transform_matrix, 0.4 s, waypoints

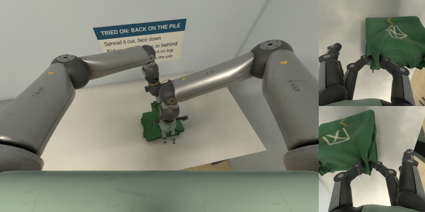R 404 -34 194, 13 2 -99, -97 -21 -13, 1, tips 0 -22 144, 23 83 143, 0 -3 144, -23 78 145. L 580 5 198, -5 -16 -99, -98 -20 8, 2, tips 0 20 144, 23 -78 145, 0 1 144, -23 -87 141. Base. Head 0 57. Camera 126 0 845, 54 0 -84, 0 -100 0
right matrix: 0.212 -0.969 0.127 0.404 -0.977 -0.212 0.018 -0.034 0.010 -0.128 -0.992 0.194; gripper: 0.001; thumb: 0.000 -0.022 0.144; index: 0.023 0.083 0.143; middle: 0.000 -0.003 0.144; ring: -0.023 0.078 0.145
left matrix: 0.208 -0.977 -0.053 0.580 -0.968 -0.198 -0.157 0.005 0.143 0.084 -0.986 0.198; gripper: 0.002; thumb: 0.000 0.020 0.144; index: 0.023 -0.078 0.145; middle: 0.000 0.001 0.144; ring: -0.023 -0.087 0.141
base: 0.000 0.000 0.000
head: -0.001 1.000

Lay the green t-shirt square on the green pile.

right matrix: 0.213 -0.969 0.127 0.400 -0.977 -0.213 0.020 -0.015 0.008 -0.128 -0.992 0.179; gripper: 0.000; thumb: 0.000 0.005 0.131; index: 0.023 0.088 0.140; middle: 0.000 -0.035 0.117
left matrix: 0.208 -0.977 -0.054 0.576 -0.968 -0.197 -0.156 0.023 0.142 0.085 -0.986 0.184; gripper: 0.000; thumb: 0.000 -0.006 0.131; index: 0.023 -0.079 0.145; middle: 0.000 0.035 0.117; ring: -0.023 -0.089 0.141
